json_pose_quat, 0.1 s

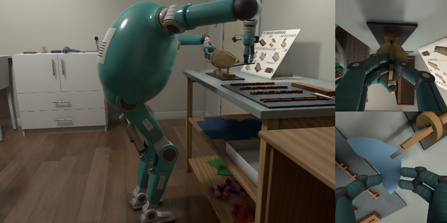R 436 -289 899, 2 4 -100, 73 68 4, 27, tips 0 -24 130, 12 22 131, -12 19 131. L 518 166 905, -21 -86 -46, 97 -24 1, 0, tips 0 9 145, 12 -8 146, -12 -8 146. Base. Camera -480 -1473 1017, 37 90 -24, 92 -38 -1
{"right": {"position": [0.436, -0.289, 0.899], "rotation": [0.003, 0.401, 0.916, 0.022], "gripper": 0.027, "thumb": [0.000, -0.024, 0.130], "index": [0.012, 0.022, 0.131], "middle": [-0.012, 0.019, 0.131]}, "left": {"position": [0.518, 0.166, 0.905], "rotation": [0.322, 0.675, 0.525, -0.405], "gripper": 0.000, "thumb": [0.000, 0.009, 0.145], "index": [0.012, -0.008, 0.146], "middle": [-0.012, -0.008, 0.146]}, "base": [0.000, 0.000, 0.000]}

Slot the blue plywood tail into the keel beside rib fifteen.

{"right": {"position": [0.435, -0.285, 0.900], "rotation": [-0.035, 0.387, 0.921, 0.018], "gripper": 0.013, "thumb": [0.000, -0.011, 0.123], "index": [0.012, 0.011, 0.126], "middle": [-0.012, 0.011, 0.127]}, "left": {"position": [0.518, 0.167, 0.905], "thumb": [0.000, -0.011, 0.134], "index": [0.012, 0.007, 0.138], "middle": [-0.012, 0.009, 0.137]}}
